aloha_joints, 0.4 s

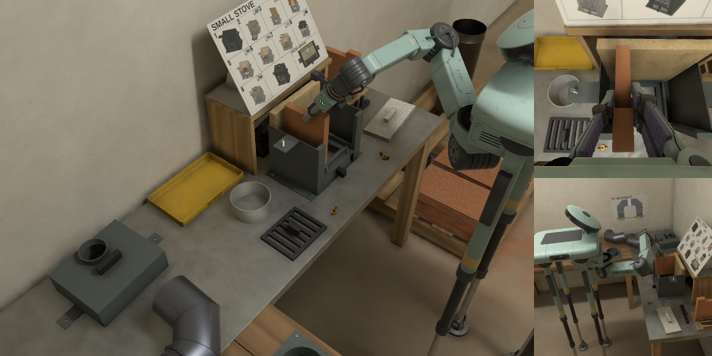R joints 47 110 -67 126 -95 92 82, 684 127 275, 57 -1 -82, -1 -100 0, 25. Torso joints 614. Base. Camera -62 1156 1266, 48 -52 -71, -76 -65 -4
[0.822, 1.914, -1.175, 2.197, -1.665, 1.601, 1.437, 0.21, 0.614, 0.000, 0.000, 0.000]

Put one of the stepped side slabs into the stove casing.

[0.753, 1.931, -1.209, 2.182, -1.686, 1.595, 1.487, 0.13, 0.614, 0.000, 0.000, 0.000]
